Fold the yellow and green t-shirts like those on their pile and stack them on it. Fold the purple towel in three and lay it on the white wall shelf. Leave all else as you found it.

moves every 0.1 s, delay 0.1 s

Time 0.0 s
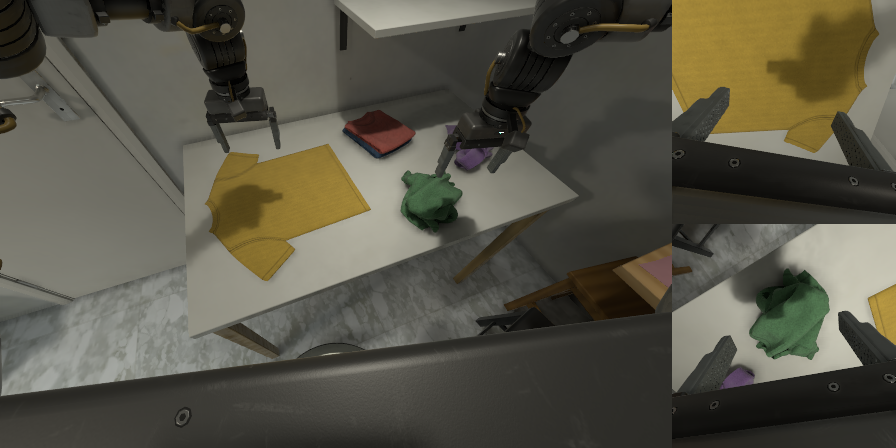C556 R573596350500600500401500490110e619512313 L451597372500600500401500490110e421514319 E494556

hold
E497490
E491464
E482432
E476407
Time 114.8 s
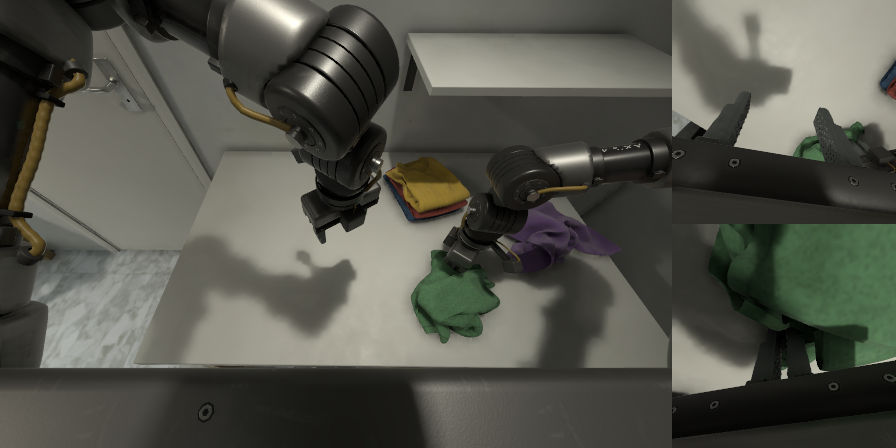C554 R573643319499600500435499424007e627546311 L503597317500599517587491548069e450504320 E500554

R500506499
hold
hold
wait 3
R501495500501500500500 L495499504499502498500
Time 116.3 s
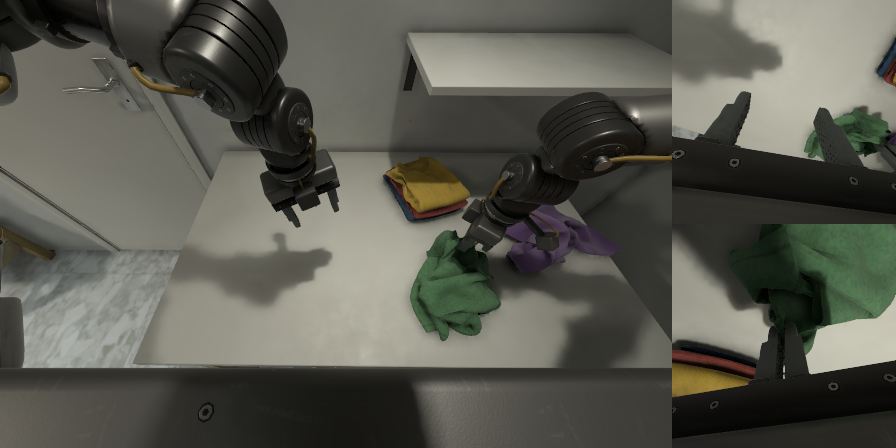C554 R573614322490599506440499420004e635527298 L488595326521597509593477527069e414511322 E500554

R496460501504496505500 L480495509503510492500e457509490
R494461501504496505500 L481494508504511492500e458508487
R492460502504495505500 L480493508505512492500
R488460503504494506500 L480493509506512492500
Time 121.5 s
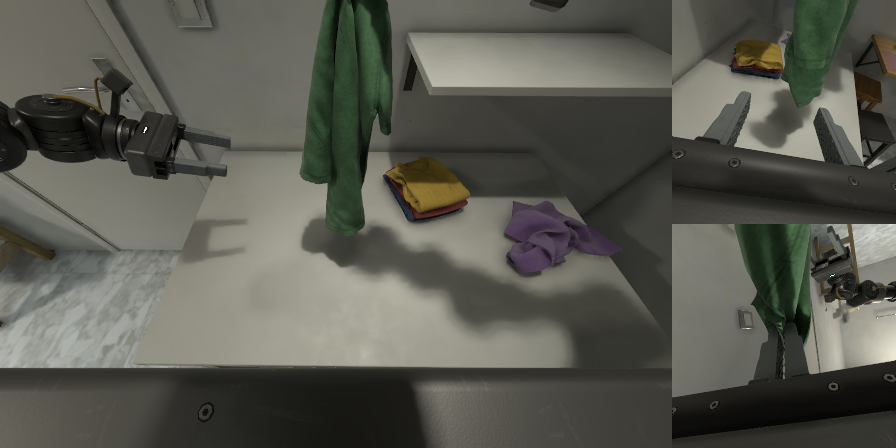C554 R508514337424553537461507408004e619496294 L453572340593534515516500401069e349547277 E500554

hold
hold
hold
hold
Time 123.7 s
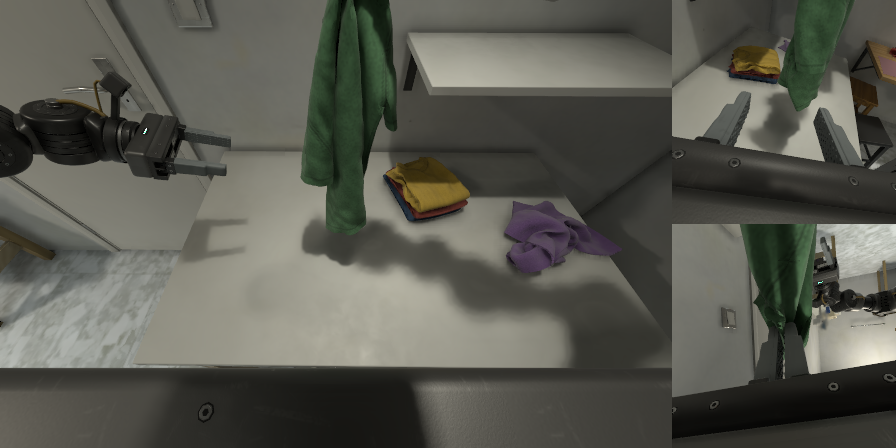C554 R508514337420554526479515403004e620499296 L453571340595529514514500401069e349549277 E500554

R500500499505487497500 L500498500500501496500
R500500499505487497500 L500498500500501496500
R500501500505487497500e495498502 L500499499500501496500e500500499
R500501500505486497500 L500499500501501496500
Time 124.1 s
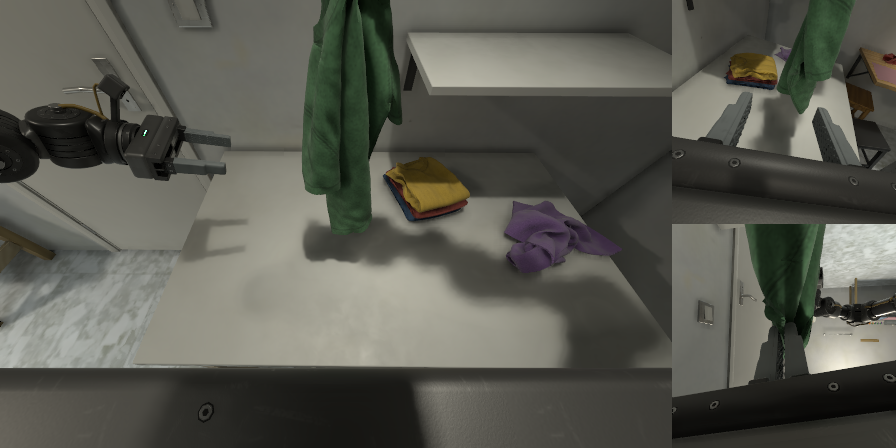C554 R508515337419556515497523403004e618500298 L453571340596524512513500401066e348550276 E500554

R500500500505485497500 L500499500501501496500
R500500500505486497500 L500499500500501496500
R500500500506486496500 L500499499500501496497
R500500499506486496500 L500499500501501496500
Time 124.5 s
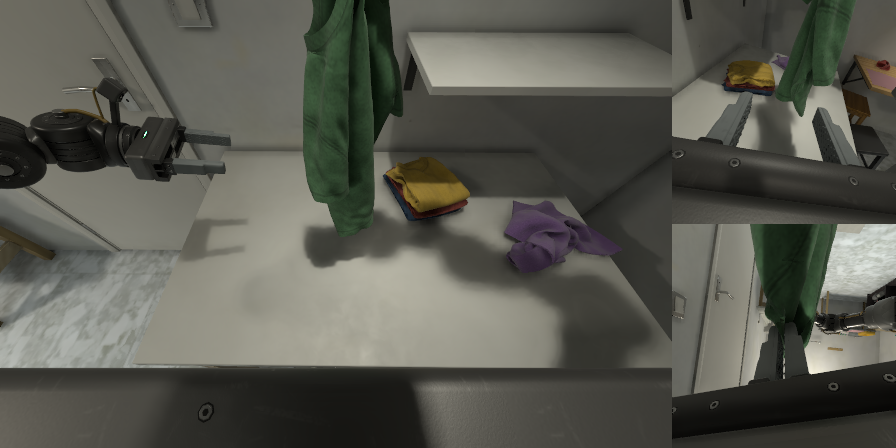C554 R508515337419559503518529406004e615498299 L453570340598519511512499401066e348551276 E500554

R500500499505486497500 L500499500501501496500
R500500500505486497500 L500499500500501496500
R500501500505487497500 L501499500500501496500
R500501500505487497500 L500499500501501496500
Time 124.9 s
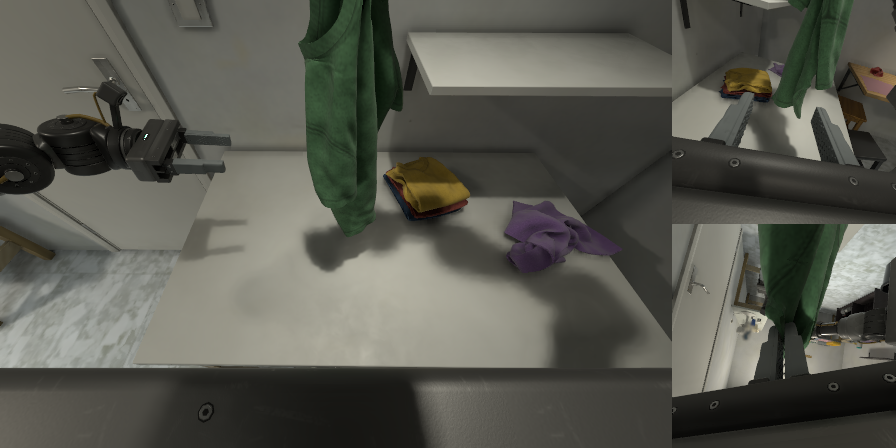C554 R508515337423563492538535414004e610495301 L453570340599513510510500401063e348552277 E500554

R500501500505488497500 L500499499501501496500
R500500499505488497500 L500498499500501497497
R500500499504489497500 L500499499500501497497
R500500500503490498500 L500499500500501497500
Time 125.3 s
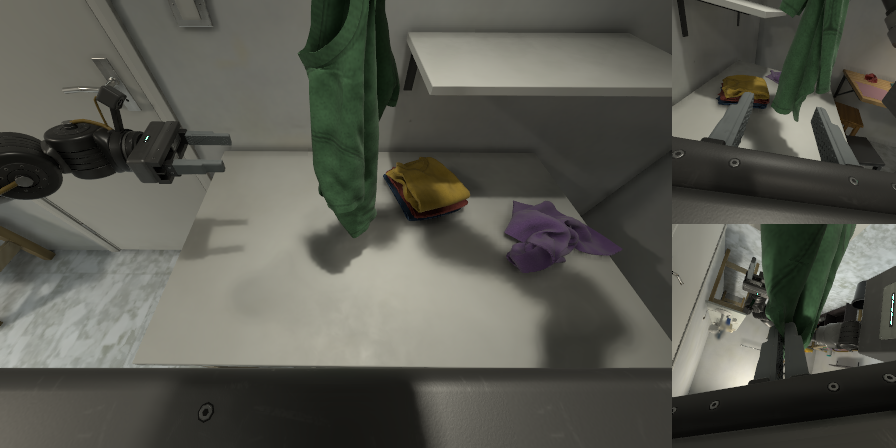C554 R508515337428567483553539425004e605492301 L453569340599508509509500400060e349554277 E500554

R500500500503491498500 L500499500501501497500
R500500500503492498500
R500500499503494498500 L500499500500500498500
R500500499502495499500
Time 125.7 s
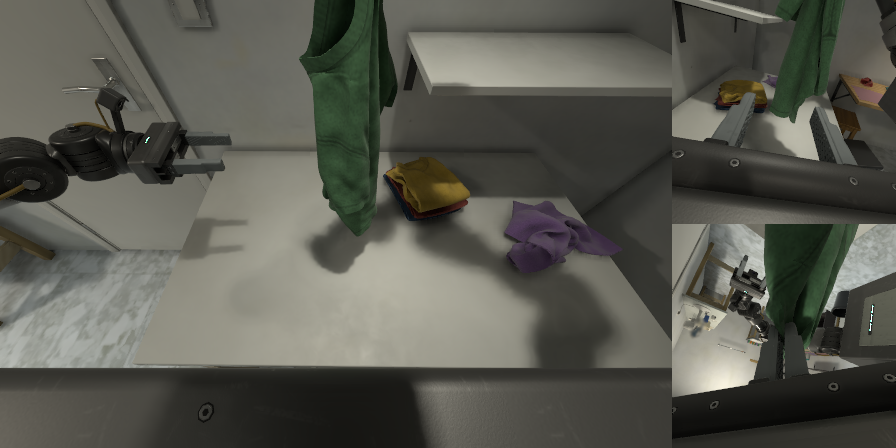C554 R508515337432570478563540434004e600489300 L453569340600504508508500400060e349555277 E500554

L501500500500500499500
L501500500
hold
hold
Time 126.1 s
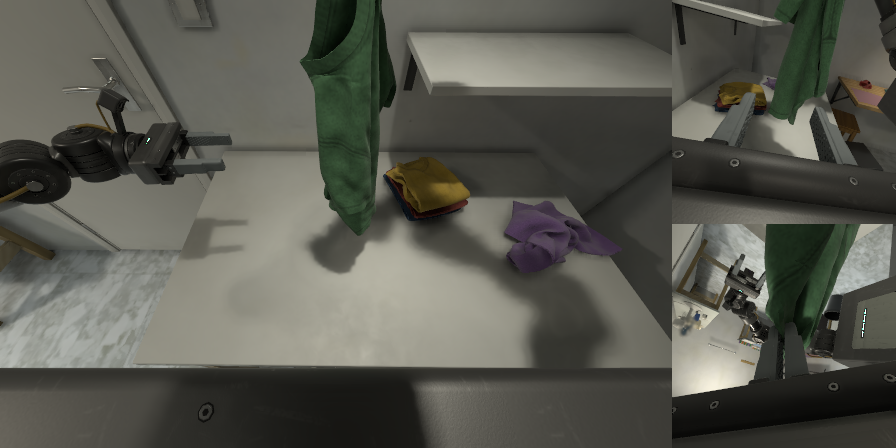C554 R508515337433571476565540436004e599488300 L453569340600503508508500400060e349555277 E500554

hold
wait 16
L501499499500501500500
L506497498500502500500
L513494496500504500495
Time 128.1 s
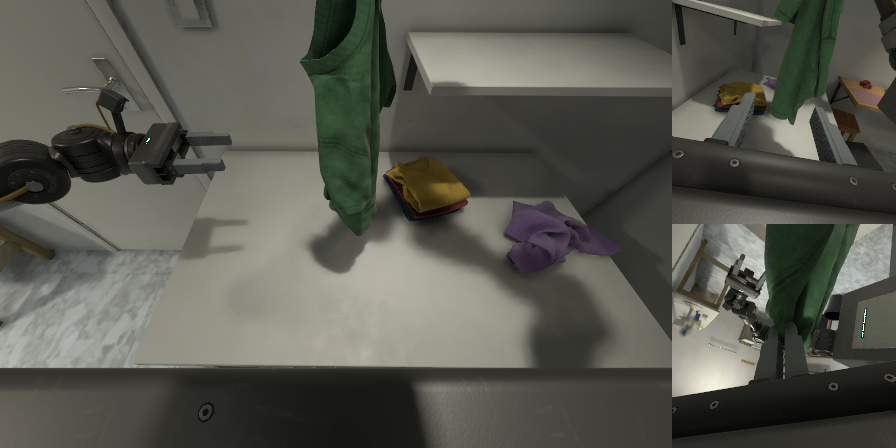C554 R508515337433571477565540436004e599488300 L454569340600503507507500400060e349555278 E500554

L520492494500507500500
L524490492500508500492
L527489491500509500500
L529488490500509500496
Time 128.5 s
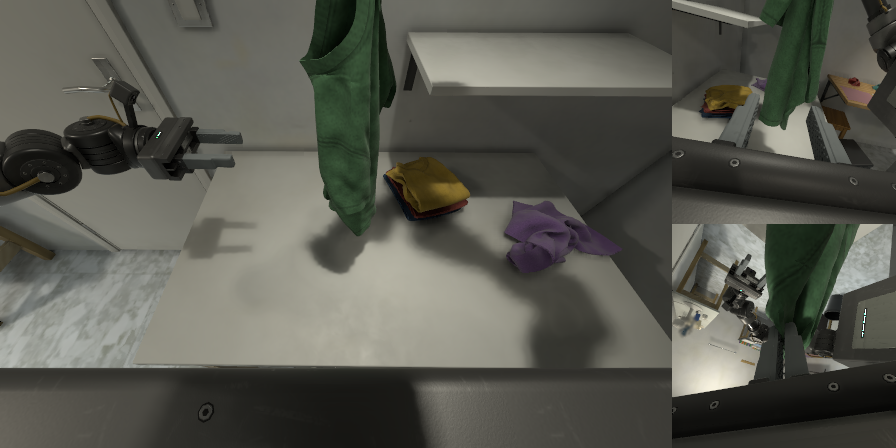C554 R508515337433571477565540436004e599488300 L462565337600503497497500400052e353554285 E500554

L530487490500510500500
L531487490500511500497e517492528
L531488490500510500500
L529488491500509500497
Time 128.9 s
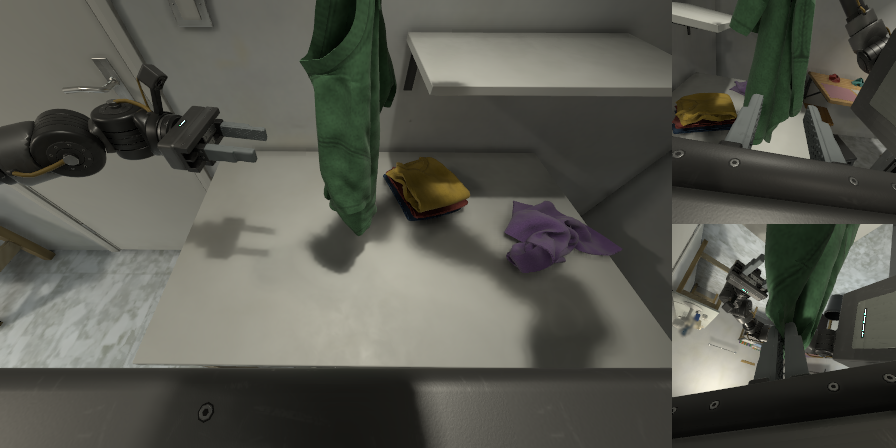C554 R508515337433571477565540436004e599488300 L474560333598503483483500402045e360551296 E500554

L527488491500509500500
L523490492500508500500
L519492493500506500500
L514494495500505500500
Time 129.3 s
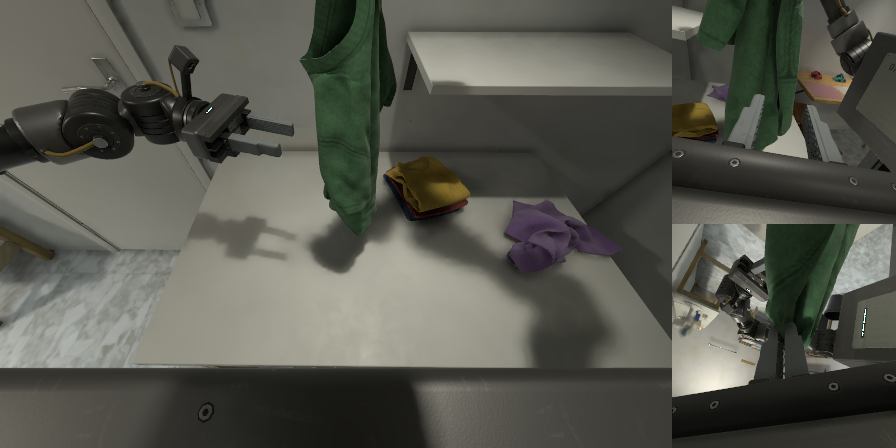C554 R508515337433571477565540436004e599488300 L485556330596503471471500404042e367550305 E500554

L508496498
hold
hold
L499500499
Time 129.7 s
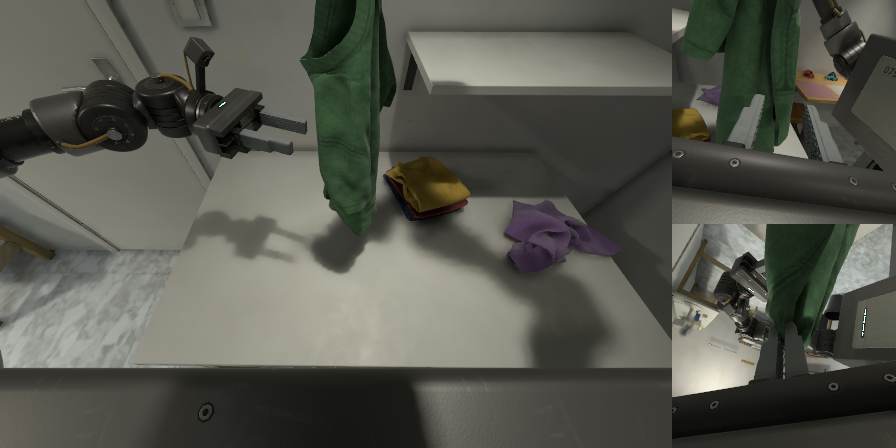C554 R508515337433571476565540436004e599488300 L488554329595503468468500405042e369550307 E500554

hold
L503500499
L508500497
L514501495
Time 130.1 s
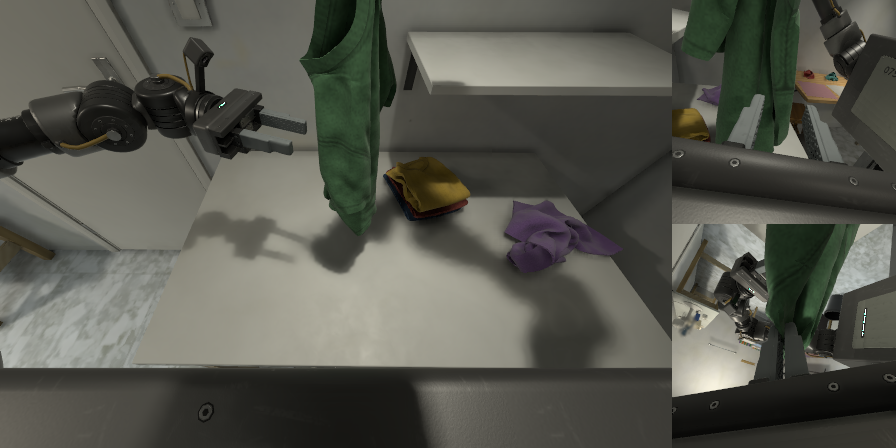C554 R508515337433571477565540436004e599488300 L489555329595503468468500405042e370550307 E500554

L518501494
L520500493
L521500492
L519501493
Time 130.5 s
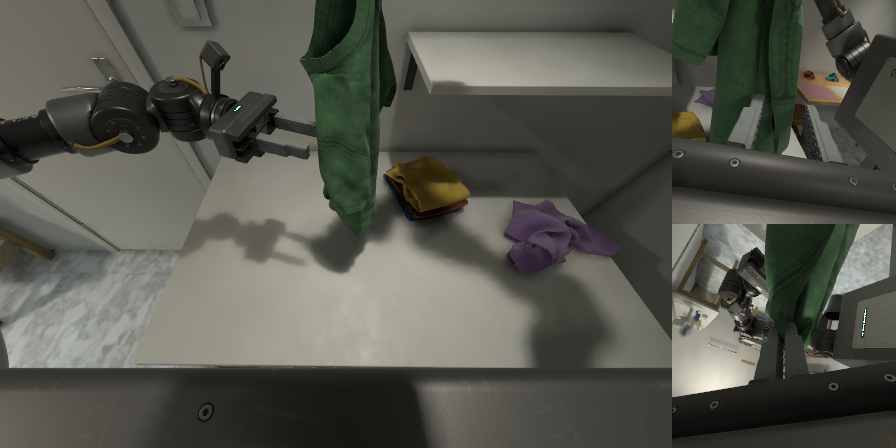C554 R508515337433571476565540436004e599488300 L496555326595503468468500405042e374550311 E500554

L515501494
L509500496
L504500498
hold
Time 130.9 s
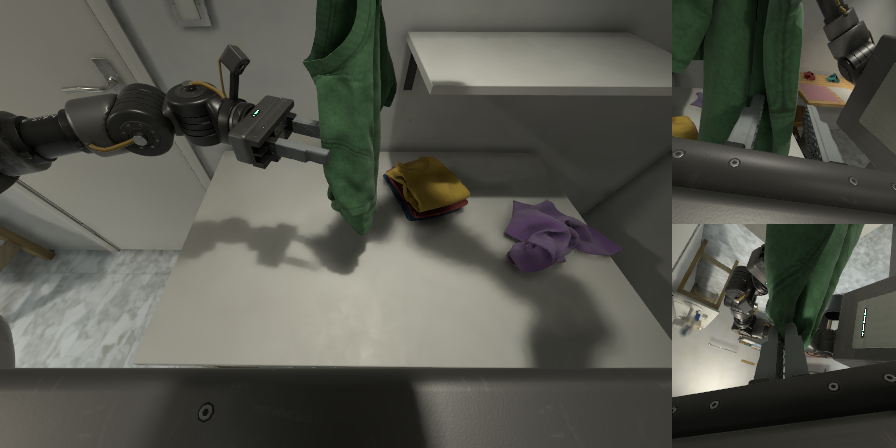C554 R508515337433571476565540436004e599488300 L501555324595503468468500405042e377551313 E500554

hold
L500500500500500500488
hold
hold
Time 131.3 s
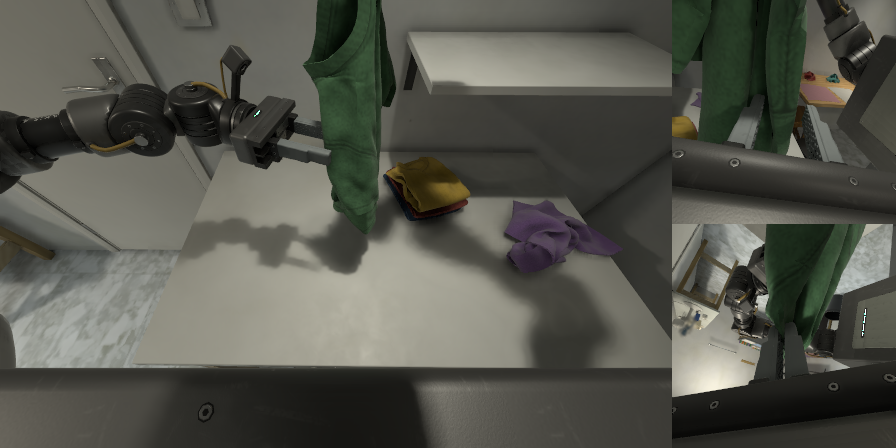C554 R508515337433571477565540436004e599488300 L501555324595503468468500405038e377551313 E500554

hold
L500500499500500500490
hold
L500500500
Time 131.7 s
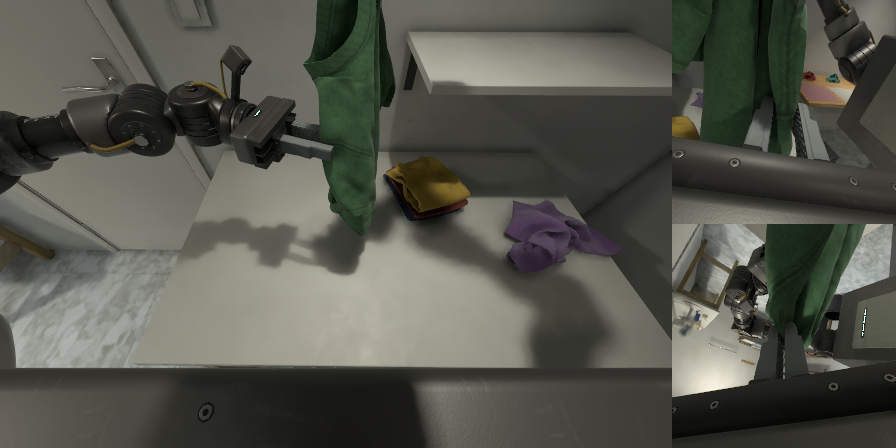C554 R508515337433571477565540436004e599488300 L501555324595503468468500405020e377551313 E500554

hold
L500500500500500500490
hold
hold
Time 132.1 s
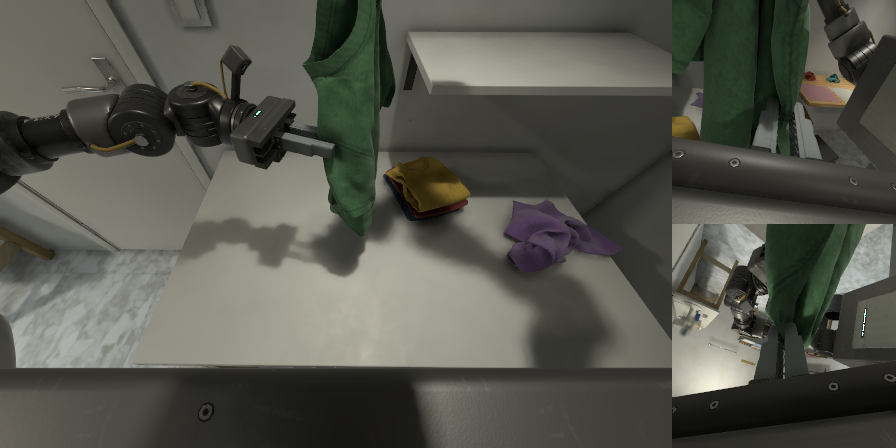C554 R508515337433571477565540436004e599488300 L501555324595503468468500405009e377551313 E500554

hold
L500500500500500500495
L500500500500500500495
hold
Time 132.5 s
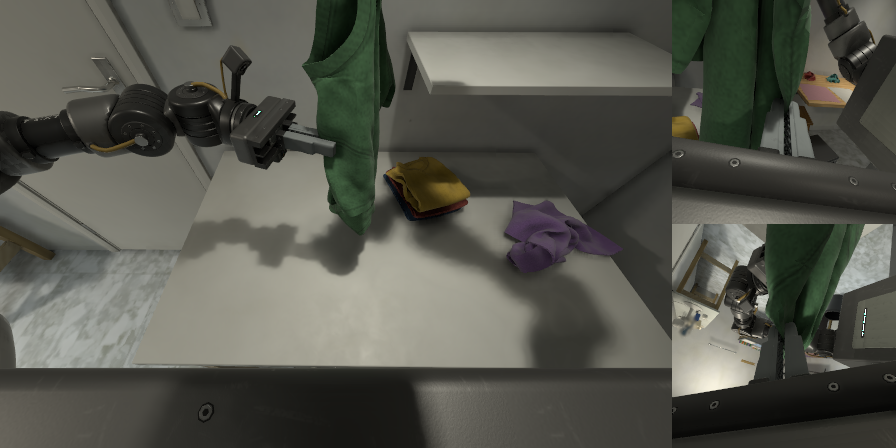C554 R508515337433571477565540436004e599488300 L501555324595503468468500405002e377551313 E500554

hold
hold
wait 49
R505501500502500501500 L500496501501499504500
R511504500503500503500 L500491502502498508500e498475498
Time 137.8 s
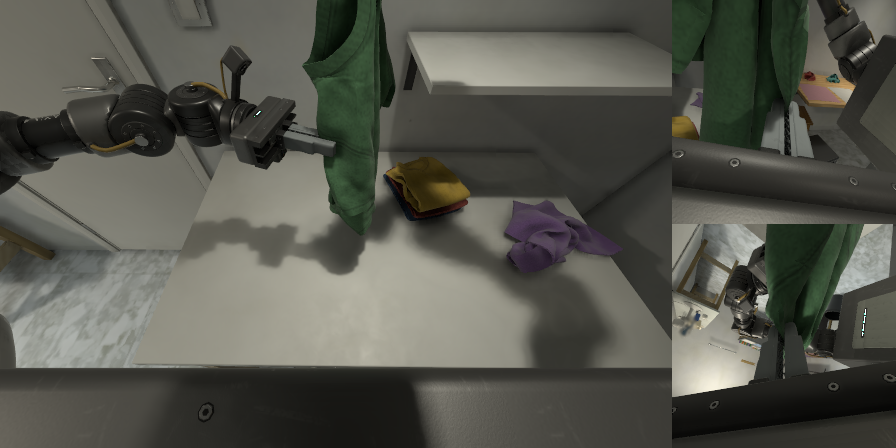C554 R509515337433571477565541436004e600488300 L501555324595505468468499405002e377550313 E500554

R518506499504500504500 L500487503504497511500
R521507499505500505500 L501486504504496513500
R522507499505500506500 L500484505504495514500
R522509499505500506500e531513490 L499483505504495515500
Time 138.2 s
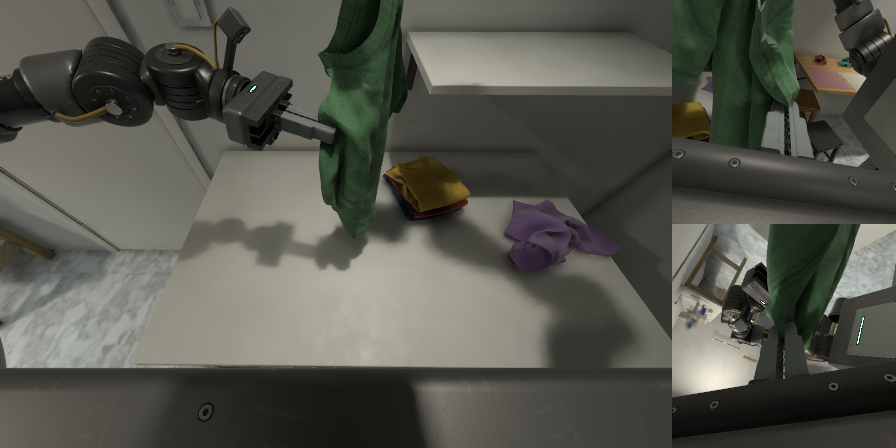C554 R516518337428567482561550439004e611493298 L501549326594523474473499404002e377536312 E500554

R520510500506499506500 L499483505504495516500
R518510500506499506500 L499482505504495517500
R516512500506499506500 L498482505504494517500
R512513500507499506500 L497481506504494517500
